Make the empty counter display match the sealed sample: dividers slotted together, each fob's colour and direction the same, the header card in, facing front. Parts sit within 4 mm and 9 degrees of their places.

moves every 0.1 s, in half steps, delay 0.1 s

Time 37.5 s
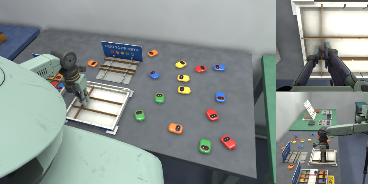C550 R420678394500600500595500468012e376600316

R515470531500472500500
R526486554500452500500
R539496577500432500500
R547500590500420500500
R552500599500414500500
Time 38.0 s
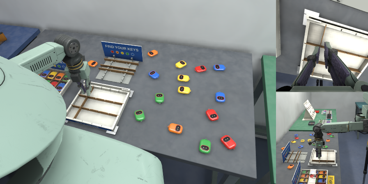C550 R425672404500600500600500501012e381598326

R551500598500414500500
R552498599501412502500
R552500599501412502500
R548504592503418500500
R541508583503428500500
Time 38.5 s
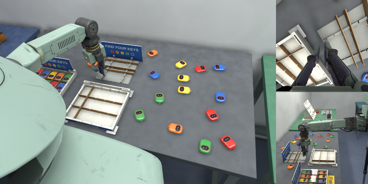C550 R439672431500600499569501572012e399599351

R532512562503444500500
R519514539503466500500
R508508519503482500500
hold
hold
